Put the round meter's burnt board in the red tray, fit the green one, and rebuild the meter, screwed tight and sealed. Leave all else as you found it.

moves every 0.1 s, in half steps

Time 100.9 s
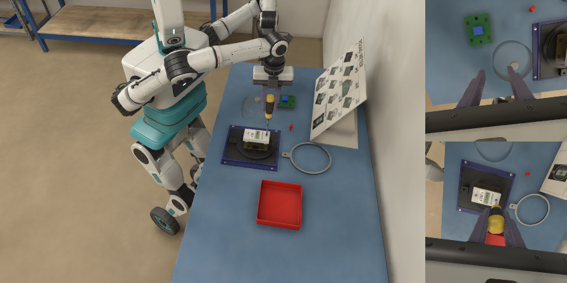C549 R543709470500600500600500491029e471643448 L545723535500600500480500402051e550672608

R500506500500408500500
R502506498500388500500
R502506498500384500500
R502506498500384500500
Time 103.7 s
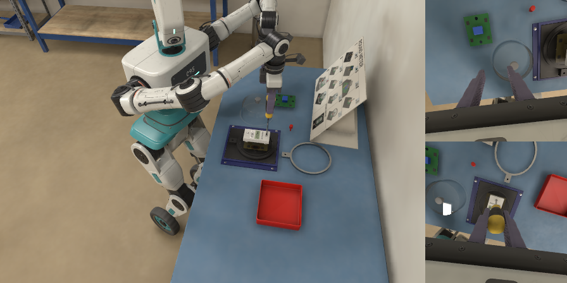C549 R543709471500600500490500400029e479661438 L545723535500600500480500402051e550672608

R500494500500592500500
R500500500500608500500
R502500500500612500500
R502498498500614500500e492484506
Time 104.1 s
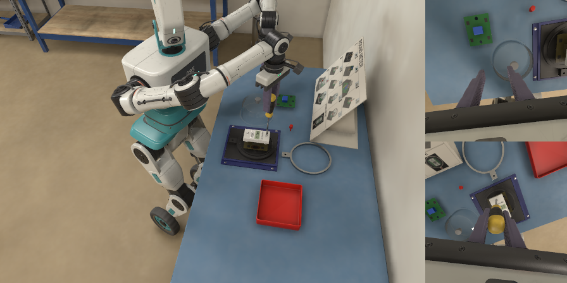C549 R543708471500600500423500436029e478659439 L545723535500600500480500402051e550672608

R500500500502612500500
R500500500502612500500
R500500500500612500500
R500498498500612500500
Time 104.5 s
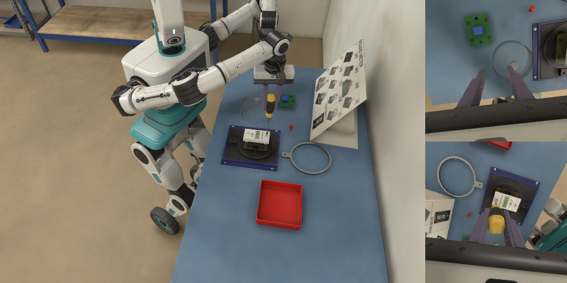C549 R544708471500600500401500516029e477656440 L545723535500600500480500402051e550672608

R500498500500612500500
R500500498500614500500e492480508
R500500500500612500500
R500500500500612500500
